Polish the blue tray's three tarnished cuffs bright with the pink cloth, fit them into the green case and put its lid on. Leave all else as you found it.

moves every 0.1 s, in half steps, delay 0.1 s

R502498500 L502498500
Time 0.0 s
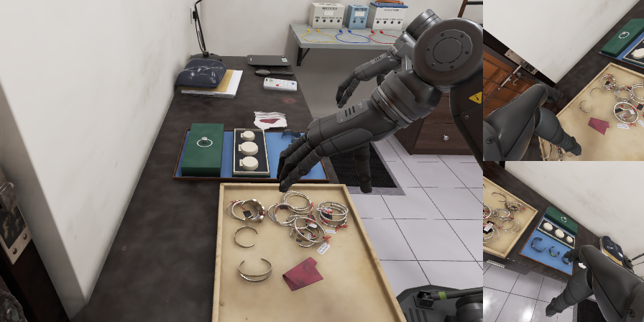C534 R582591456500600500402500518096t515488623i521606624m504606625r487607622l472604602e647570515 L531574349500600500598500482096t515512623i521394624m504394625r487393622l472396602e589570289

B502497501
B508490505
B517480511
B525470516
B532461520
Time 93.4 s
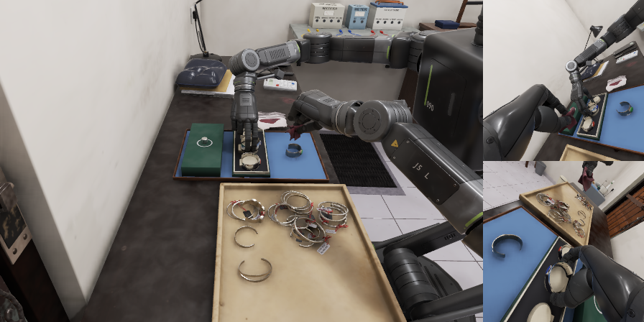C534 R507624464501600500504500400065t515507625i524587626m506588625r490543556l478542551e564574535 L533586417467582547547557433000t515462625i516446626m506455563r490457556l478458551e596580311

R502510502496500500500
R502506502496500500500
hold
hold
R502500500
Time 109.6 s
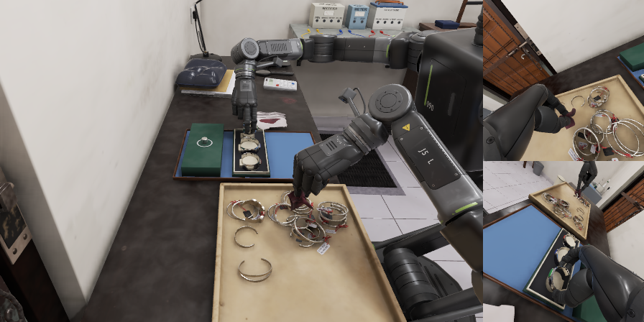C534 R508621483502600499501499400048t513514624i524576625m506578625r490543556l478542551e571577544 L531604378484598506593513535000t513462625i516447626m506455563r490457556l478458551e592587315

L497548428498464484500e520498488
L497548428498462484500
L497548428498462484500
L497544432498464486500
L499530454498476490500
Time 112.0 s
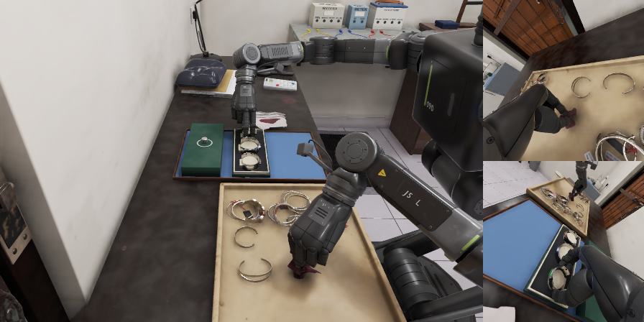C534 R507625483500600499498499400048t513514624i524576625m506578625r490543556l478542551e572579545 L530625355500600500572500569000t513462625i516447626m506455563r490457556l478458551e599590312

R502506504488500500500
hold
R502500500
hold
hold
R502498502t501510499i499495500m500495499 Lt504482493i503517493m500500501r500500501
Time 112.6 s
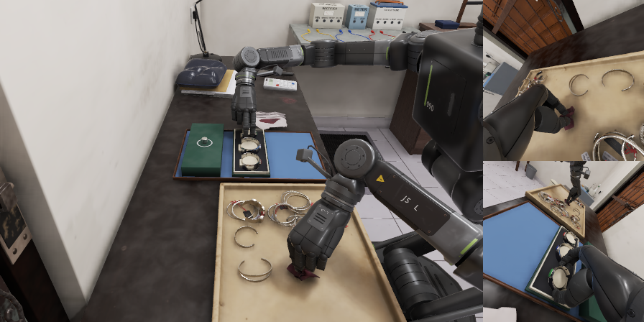C534 R507626483501600491497491400048t514514624i524576625m506578625r490543556l478542551e573581546 L530628355500600500572500569000t513462625i516447626m506455563r490457556l478458551e599591312

R502496502t500501500i500499500m500499500 Lt503497497i501502498m500501505r500501502l501502502
R502494504t500499500i500501500m500501500 Lt503513499i499484500m500501509r500501505l500501505
R502492502t500498500i500501500m500502500 Lt502518500i498479500m500499508r500502505l500502505
R502484502t500498500i500502500m500502500 Lt501521500i498477499m500500506l500501504
R500474500500502500500t500498500i500502500m500502500 Lt500511500i499489499m500501503r500500502l500500502
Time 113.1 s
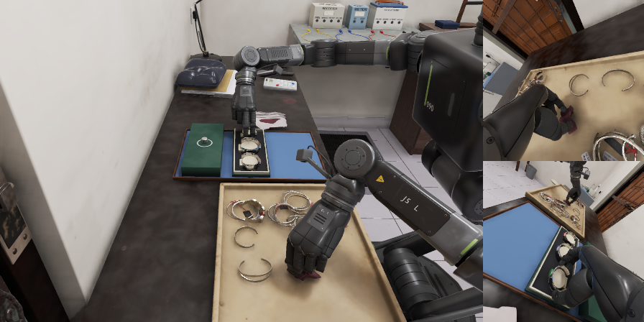C534 R507626483501600491497491400052t514512624i525578626m506580626r490543556l478542551e573581546 L530628355500600500572500569016t515474624i515431626m506456571r490458561l478460556e599591312

R486458492500512500500t500498500 L502490500t500503500i500497500m500501502r500500502l501500502
R470450481502522500500t501500500i500502500r500499502l500500502e484470486 L502480500r500500502l501501502
R447452463504534500500t501501500i499501500r500498506l501498505e469466471 L500462500r500500502l501501502
R431460453506540500500i499501500m501500500r500498504l501496505 L500448500i500501500r500500502l500500502
R423478449506544498500r500499507l501498505 L500434500
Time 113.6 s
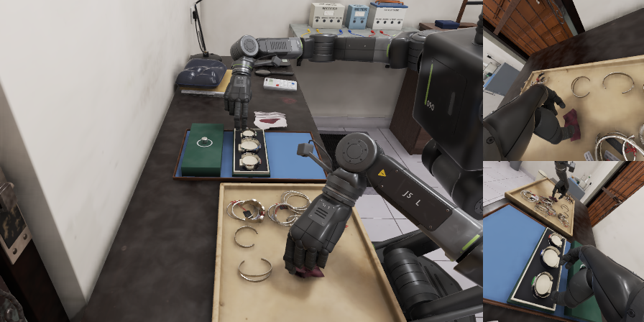C534 R501616479500600493482493402055t514511624i524581626m506582626r490541559l478541554e571576544 L530624355500600500572500569025t515481625i515425626m506456574r490459564l479461559e599590312

R421488449506544498500r500499505l500500503 L502426500r500501501
R425498451506544500500l500500503 L502420502r500501501e478466500
R427500453506544500500 L502422502e480456498
R427504453506544502500r500500501 L502444500e486462498
R431502455506542502500
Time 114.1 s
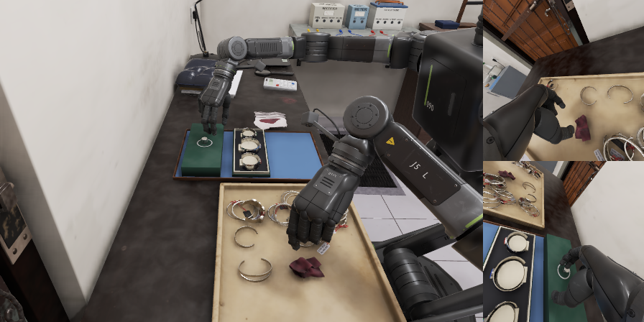C534 R482615468500600498449498414055t515512624i524581626m507582626r490540565l478539559e561572530 L530607355500600500572500569025t515481625i515425626m506456574r490460566l478461560e594583312

R455504471504528502500
R480500488
hold
hold
hold
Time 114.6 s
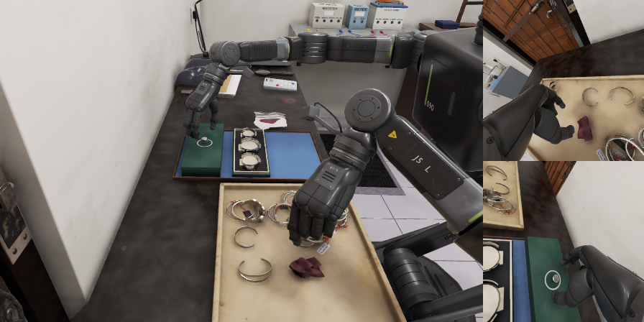C534 R474616463500600500436500423055t515512624i524581626m507582626r490540566l478539559e557570520 L530606355500600500572500569025t515481625i515425626m506456574r490460566l478461560e594581312

R502498500
R502500500t500503500i500497500m500497500
R504510498t500509500i500492500m500491500
R504520498502500498500t500512500i500488500m500487500
R504526498t500504500i500496500m500496500
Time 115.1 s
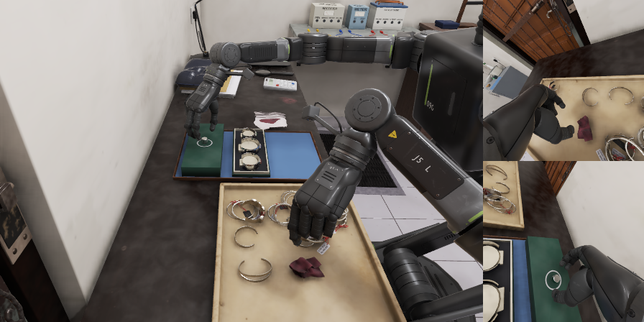C534 R475617462499600500436500423045t515516624i524576626m507576626r490540566l478539559e557570520 L530606355500600500572500569025t515481625i515425626m506456574r490460566l478461560e594581312

R502524500t501505500i500497500m500498499
R502518502t501500500i500497500m500497500
R504512502t500503500m500496500
Rt500501500i500499500m500499500
Rt500508499i500496499m500497499r500500499l501500499
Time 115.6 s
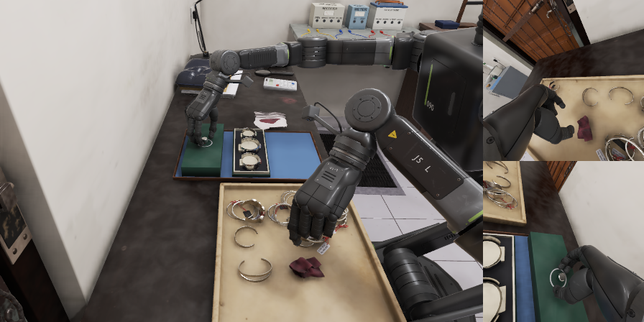C534 R475622462500600501436501423032t515522624i524569626m507569626r490540566l478539559e557573519 L530606355500600500572500569025t515481625i515425626m506456574r490460566l478461560e594581312

R502498502t500502500i500499500m500499500r500500501l501500500
Rt500503499i500497499m500497499r501500500
Rt500499500i500501500m500501500r500500501l500500501
Rm500501500
Rt500499501
hold
R502496502
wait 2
Rt500506500i500496500m500495500
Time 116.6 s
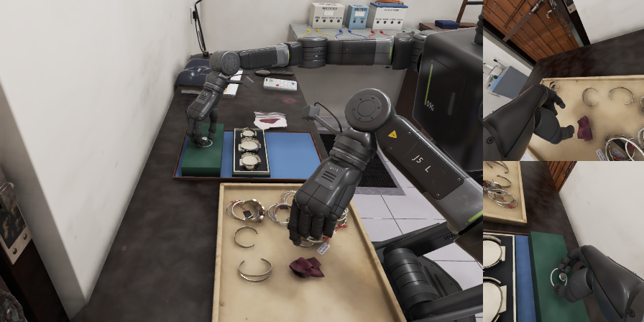C534 R475622462500600501436501423028t515525625i524568625m507568625r490540566l479539560e557573519 L530606355500600500572500569025t515481625i515425626m506456574r490460566l478461560e594581312

R502498502
Rt500506500i500496500
Rt500505500i500496500m500495500
R502498502t500505500i500496500m500495500
Rt500505500i500496500m500495500
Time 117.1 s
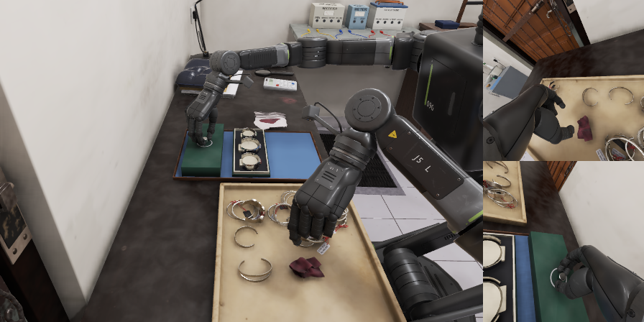C534 R475622462500600501436501423015t515532625i524563625m507562625r490540566l479539560e557573519 L530606355500600500572500569025t515481625i515425626m506456574r490460566l478461560e594581312

Rt500500499i500496500m499500500
Rt500500499i500496500
Rt500503499i500499500m500499499
Rt501511497i499498499m500495498r500500499l500500499
Rt501517495i499496498m500492497r500500497l501500497
Rt501516495i499494498
Rm500492497r500500497
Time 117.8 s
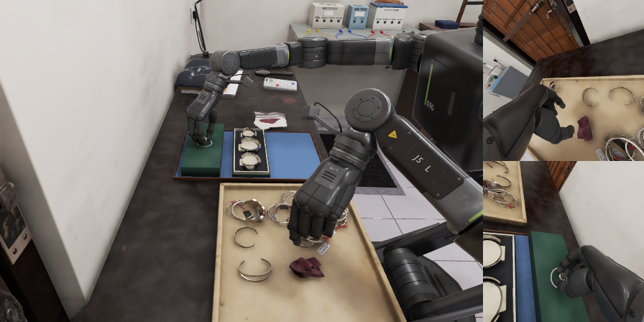C534 R475622462500600501436501423010t515535624i524559625m506561625r490540565l479539558e557573519 L530606355500600500572500569025t515481625i515425626m506456574r490460566l478461560e594581312

R502496502r500500497l501500497
R502484502i498494498m500491497
R502464502t501515495r500500497
R508448502t501516495i498493497m499491496r500500497l500500498e502470510
R520446502l500500498
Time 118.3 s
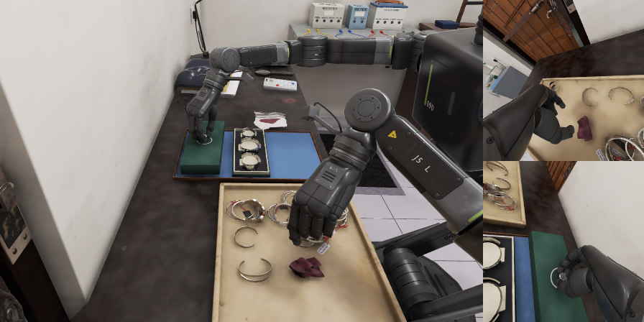C534 R475618462500600501436501423010t515535624i523559625m507561626r490540561l479539554e557572519 L530606355500600500572500569025t515481625i515425626m506456574r490460566l478461560e594581312

R544458503t501517494m499490495r500501497
R574474503t502519493i499492497l500501498
R596490504m500490495
R608496506r500501499e541492579
R602498504t501519493l500501499
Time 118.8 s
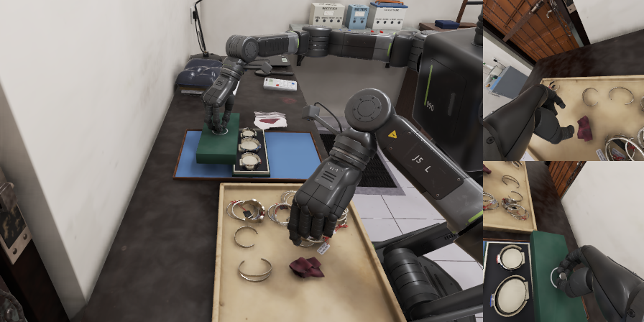C534 R489612463500600501436501423009t516536624i524559625m506560625r490541557l479540552e561567531 L530606355500600500572500569025t515481625i515425626m506456574r490460566l478461560e594581312

R588500502500500498500
R572502501r499501499l500501500
R556504503
R540502501
R522500502
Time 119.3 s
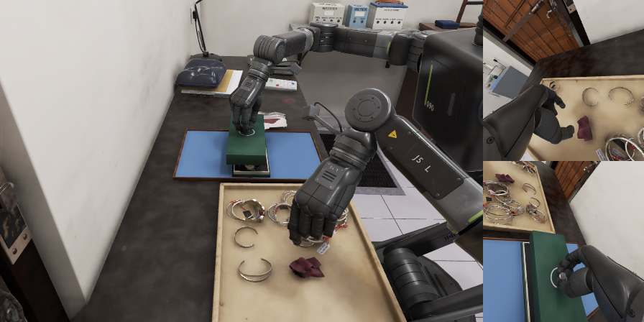C534 R507613463500600501436501423009t516536624i524559625m506560625r490542556l478541551e569567543 L530606355500600500572500569025t515481625i515425626m506456574r490460566l478461560e594581312

hold
hold
hold
R502504500500496502500
R504510500500492504500
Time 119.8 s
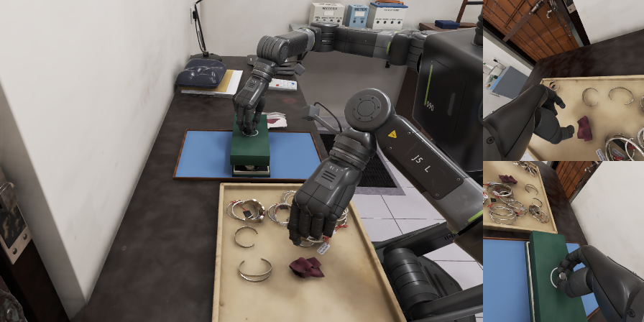C534 R508613463501600501436501423009t516536624i524559625m506560625r490542556l478541551e570567544 L530606355500600500572500569025t515481625i515425626m506456574r490460566l478461560e594581312

R504518500
R502520500
R502520502
R502516500
R502514502
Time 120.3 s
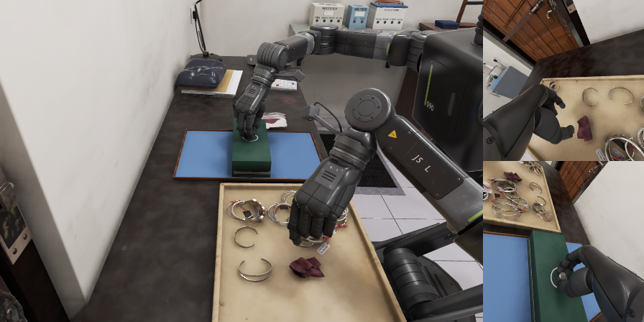C534 R509617463499600501439500421009t516536624i524559625m506560625r490542556l478541551e570569545 L530606355500600500572500569025t515481625i515425626m506456574r490460566l478461560e594581312

R502512500
R502510502
R502508500
R502508502
R502508502
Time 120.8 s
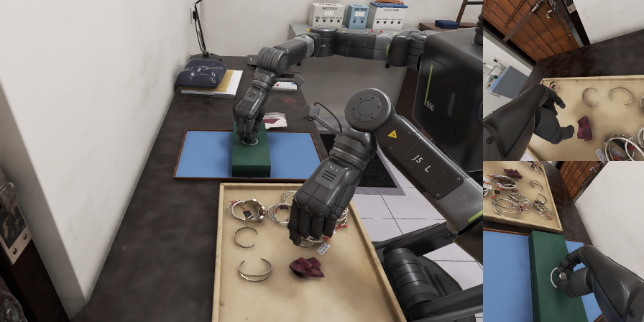C534 R509620463499600501439500421009t516536624i524559625m506560625r490542556l478541551e571571545 L530606355500600500572500569025t515481625i515425626m506456574r490460566l478461560e594581312

hold
R502508502502500500500
hold
hold
R502506502t500514495i499494498m500492497r500501499
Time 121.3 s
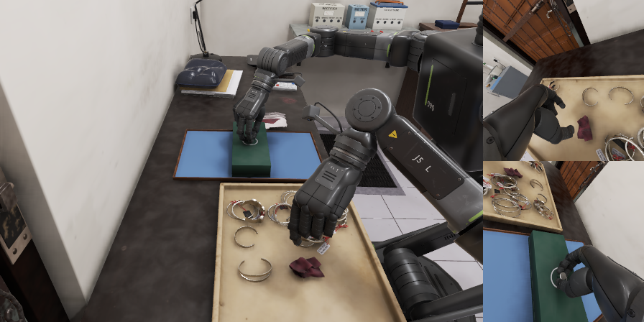C534 R509620463498600501439500421009t516535624i524558625m506560625r490542556l478541551e570571544 L530606355500600500572500569025t515481625i515425626m506456574r490460566l478461560e594581312

R502504502t500505498i500498499m500497499r500501500
R502502502t500499500i500501500m500501500r500499500
Rt500499500i500502500r500499500e500494500
R502500502t500499500i500502500m500502500 L502496502
R502494502t500498500i500503500m500502500
R504478502t500493500i500506500m500506500r500500501l500499501
R506458504t500486500i500512501m500513500r500498503l500499504
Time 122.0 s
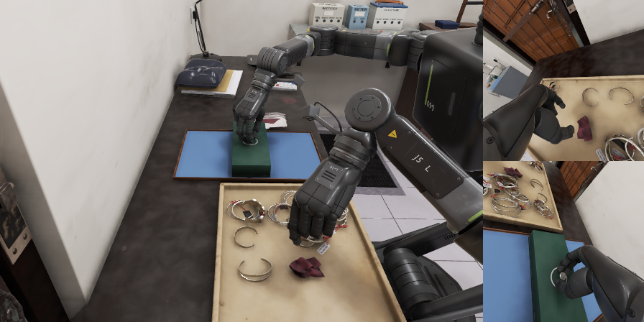C534 R509620463499600502439501421015t516533624i524562625m506563625r490542556l478541551e570570544 L530606355500600500572500569025t515481625i515425626m506456574r490460566l478461560e594581312

R518436514t500483500i500516501m500516500r500499506l500499503
R532424523l501499506
R549412537r500500503l501499504
R557412541t499497500r500500502l501499504e541460543
R543438531r500500502
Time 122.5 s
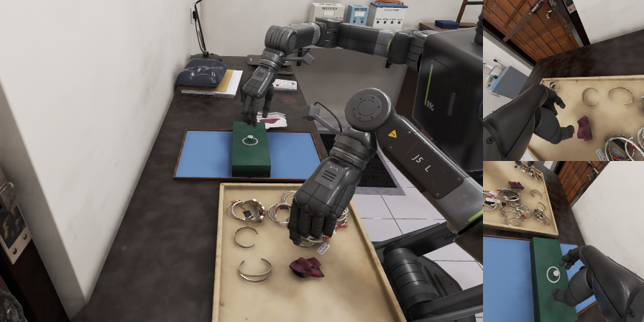C534 R515604468498600502439500421049t516515624i524578626m506579625r490540563l479539558e574564549 L530606355500600500572500569025t515481625i515425626m506456574r490460566l478461560e594581312

Rr500500502
Rr500500502l500500501
Rr500500502
R502498500
hold
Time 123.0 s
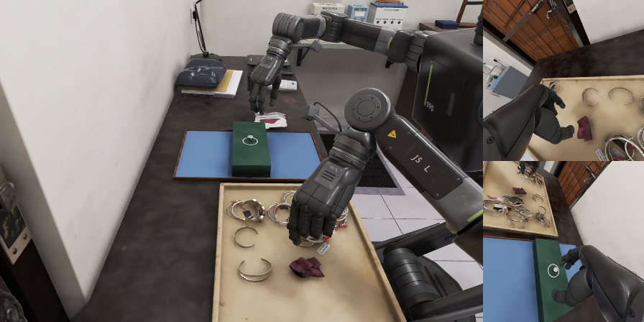C534 R518599471499600502439501421050t515514624i524579626m506580625r490540566l478539560e578561553 L529606355500600500572500569025t515481625i515425626m506456574r490460566l478461560e594581312

hold
hold
hold
hold
hold
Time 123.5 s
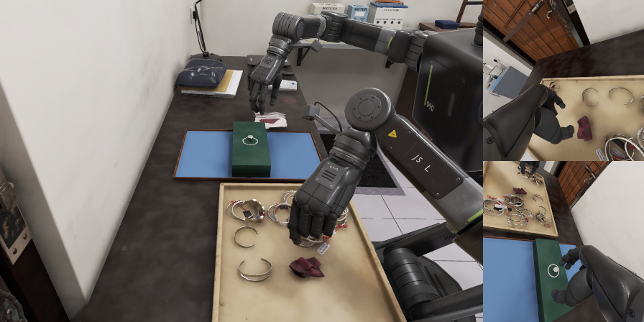C534 R519599471499600502439501421050t515514624i524579626m506580625r490540566l478539560e578560553 L530606355500600500572500569025t515481625i515425626m506456574r490460566l478461560e594581312

hold
hold
hold
hold
hold
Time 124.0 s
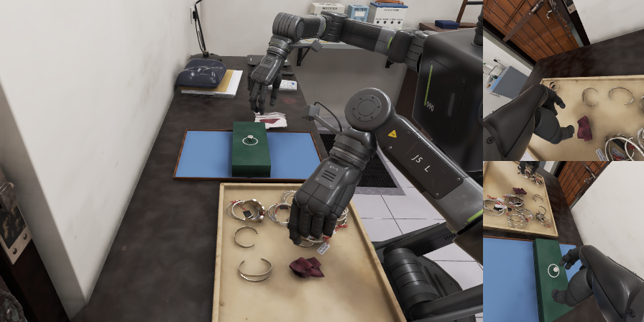C534 R519599471499600502439501421050t515514624i524579626m506580625r490540566l478539560e578560553 L530606355500600500572500569025t515481625i515425626m506456574r490460566l478461560e594581312

done
